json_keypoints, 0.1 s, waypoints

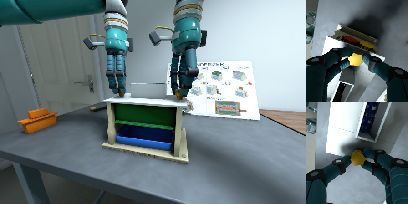R 453 108 156, -1 0 -100, 84 55 -1, 17, tips 0 -17 145, 12 19 147, -12 14 146. L 410 280 155, 0 1 -100, 84 55 0, 17, tips 0 17 145, 12 -16 146, -12 -17 146. Base. Head 29 14. Camera 189 46 188, 85 47 -24, 49 -87 0
{"right": {"points": [454.3, 107.9, 275.7, 437.8, 98.2, 155.8, 468.4, 118.3, 155.6], "thumb": [0.0, -17.2, 144.9], "index": [11.5, 18.5, 146.6], "middle": [-11.5, 14.5, 145.8]}, "left": {"points": [410.5, 279.5, 275.2, 425.5, 290.5, 155.2, 395.0, 270.4, 155.1], "thumb": [0.0, 17.1, 145.1], "index": [11.5, -15.8, 146.1], "middle": [-11.5, -17.4, 146.2]}, "base": [0.0, 0.0, 0.000], "head": [0.510, 0.244]}

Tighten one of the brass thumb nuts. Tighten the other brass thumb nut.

{"right": {"points": [451.9, 108.8, 276.7, 440.3, 108.0, 156.7, 462.2, 109.9, 156.6], "thumb": [0.0, -6.2, 140.9], "index": [11.5, 7.5, 143.6], "middle": [-11.5, 7.8, 143.9]}, "left": {"points": [410.6, 279.0, 275.9, 421.1, 280.8, 155.9, 399.5, 278.8, 156.0], "thumb": [0.0, 3.2, 140.2], "index": [11.5, -6.7, 143.1], "middle": [-11.5, -7.3, 143.2]}, "base": [0.2, -0.4, 0.001], "head": [0.506, 0.244]}
